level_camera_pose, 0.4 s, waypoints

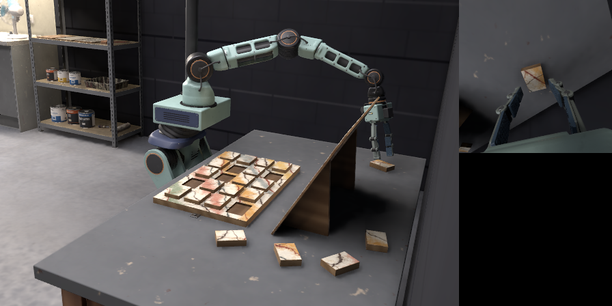R 599 537 1602, 18 95 -26, 80 1 60, 67. Base. Camera 599, 1 33 94, 100 -4 0
R650634650518595474580501560067 B500500500

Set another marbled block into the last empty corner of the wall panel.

R650642650
